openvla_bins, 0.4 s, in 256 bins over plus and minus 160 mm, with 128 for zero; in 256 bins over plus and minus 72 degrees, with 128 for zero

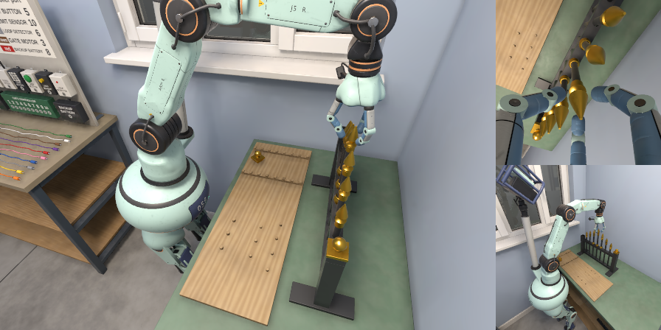R 249 -74 635, 13 75 65, 94 11 -31, 36, tips 0 -26 147, 23 13 146, -23 13 146. Base. Camera 787, -5 -74 -67

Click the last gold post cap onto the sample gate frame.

110 93 125 118 123 134 66 128 128 128 128 128 128 128 128 128 128 128 128
